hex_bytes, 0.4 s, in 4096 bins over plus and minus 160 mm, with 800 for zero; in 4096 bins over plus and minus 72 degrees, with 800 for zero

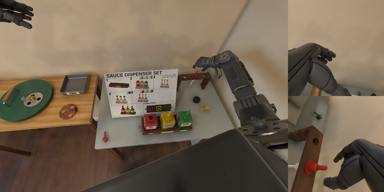R 350 564 589, 19 88 43, -91 0 41, 24, tips 13 13 105, 13 64 106, 5 36 62, -9 34 55, -18 33 50. L -308 156 356, 73 58 35, 44 -2 -90, 81, tips 13 10 103, 18 -89 104, 3 -89 105, -11 -90 102, -24 -88 86. Base. Head -20 56. Camera 767, 0 83 56, 100 0 0

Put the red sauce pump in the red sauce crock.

81D7FD845800800800CD17FF84D8008007B3800800800800800800800800800800800800800800800800000800800800800800800800800800800800800800800800800800800800800
